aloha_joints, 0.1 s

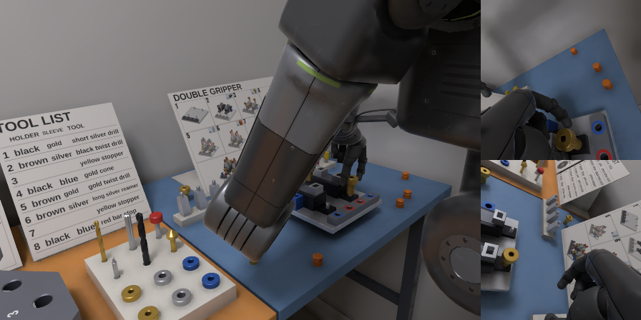R joints 50 27 -41 74 75 -78 -49, 536 -137 152, 0 0 -100, 25 97 0, 21, tips 15 22 124, 15 73 125, 6 44 74, -10 40 66, -22 39 60. L joints 28 11 -58 108 26 -75 7, 343 -88 97, 1 0 -100, -53 85 -1, 12, tips 4 -29 125, 28 -67 126, 7 -44 70, -10 -42 62, -22 -41 56. Torso joints 396. Base. Camera -187 456 425, 84 -42 -36, -46 -88 -4
[0.485, 0.186, -1.008, 1.888, 0.447, -1.309, 0.128, 0.13, 0.004, -0.029, 0.125, 0.028, -0.067, 0.126, 0.007, -0.044, 0.070, -0.010, -0.042, 0.062, -0.022, -0.041, 0.056, 0.873, 0.466, -0.709, 1.284, 1.308, -1.359, -0.859, 0.22, 0.015, 0.022, 0.124, 0.015, 0.073, 0.125, 0.006, 0.044, 0.074, -0.010, 0.040, 0.066, -0.022, 0.039, 0.060, 0.396, 0.000, 0.000, 0.000]

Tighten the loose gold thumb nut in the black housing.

[0.484, 0.186, -1.008, 1.888, 0.447, -1.309, 0.128, 0.18, 0.019, -0.026, 0.125, 0.014, -0.069, 0.126, 0.007, -0.044, 0.070, -0.010, -0.042, 0.063, -0.021, -0.041, 0.056, 0.872, 0.466, -0.709, 1.284, 1.308, -1.359, -0.859, 0.22, 0.015, 0.022, 0.124, 0.015, 0.072, 0.125, 0.006, 0.044, 0.074, -0.010, 0.040, 0.066, -0.021, 0.039, 0.060, 0.396, 0.000, 0.000, 0.000]
